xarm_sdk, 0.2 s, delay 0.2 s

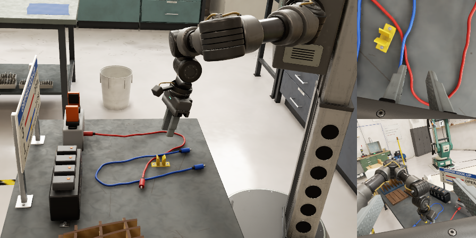R 330 81 531, 24 97 -7, 97 -24 3, 110. L 421 412 76, 19 12 -97, 55 -84 0, 32. Camera 209 1582 766, 13 -87 -48, -98 -19 8
right.set_servo_cartesian([330.4, 80.5, 530.8, 159.7, -85.7, 96.1])
right.set_gripper_position(850)
left.set_servo_cartesian([421.4, 412.1, 76.5, -180.0, -12.9, 33.1])
left.set_gripper_position(248)

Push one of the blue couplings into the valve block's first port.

right.set_servo_cartesian([330.8, 80.4, 530.7, 160.0, -85.7, 95.9])
left.set_servo_cartesian([352.0, 400.6, 57.0, -179.8, -9.8, 35.3])
